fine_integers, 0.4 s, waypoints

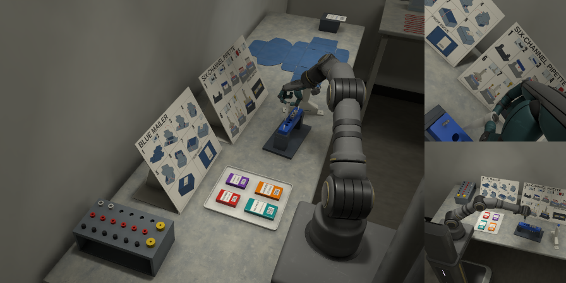R 323 -493 184, 3 0 -100, 100 -8 3, 5, tips 15 26 90, 15 49 91, 5 38 53. Base. Camera 104 736 991, 30 -72 -63, -92 -40 2
32323,-49288,18418,22899,21222,411,467,1493,2603,9025,1526,4866,9140,537,3794,5270,0,0,0

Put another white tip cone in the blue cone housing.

30993,-52737,17273,23265,20666,370,0,1562,3216,8802,1621,4268,8785,538,3697,5348,-4,2,0
